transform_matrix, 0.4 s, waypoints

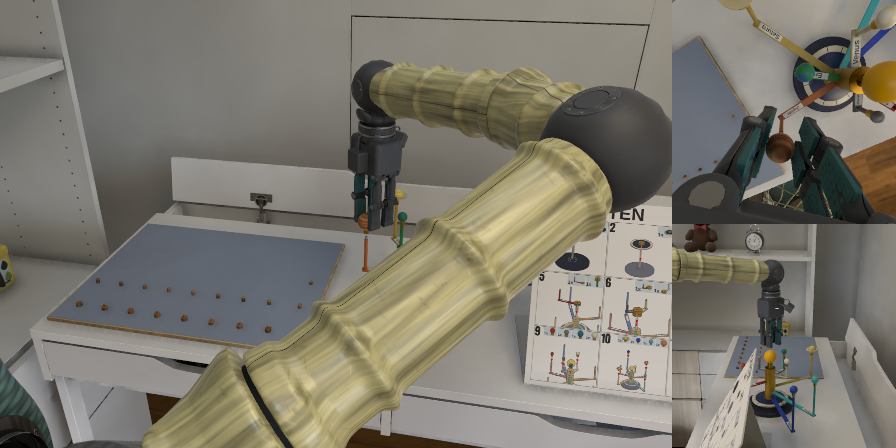R 766 -383 192, 0 1 -100, -77 -64 0, 29. Camera -195 -419 669, 88 10 -46, 11 -99 0
matrix: 0.638 -0.770 -0.002 0.766 -0.770 -0.638 0.006 -0.383 -0.006 -0.002 -1.000 0.192; gripper: 0.029

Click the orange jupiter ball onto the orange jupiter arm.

matrix: 0.637 -0.770 -0.004 0.766 -0.770 -0.638 0.006 -0.382 -0.007 -0.001 -1.000 0.182; gripper: 0.019
